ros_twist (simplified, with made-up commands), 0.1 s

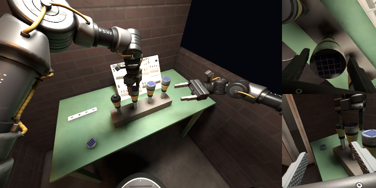R 507 -211 291, -10 99 -9, 99 10 3, 80. L 578 31 248, 0 0 -100, 86 -51 0, 70. Base. Camera 132 -2 660, 70 -1 -71, -2 -100 0

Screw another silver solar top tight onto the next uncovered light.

right_twist: {linear: {x: 0.000, y: 0.000, z: 0.000}, angular: {x: 0.00, y: 0.00, z: 0.00}}
right_gripper: {position: 0.080}
left_twist: {linear: {x: 0.005, y: -0.003, z: 0.001}, angular: {x: -0.01, y: -0.01, z: 2.07}}
left_gripper: {position: 0.070}
cmd_vel: {linear: {x: 0.000, y: 0.000}, angular: {z: 0.00}}
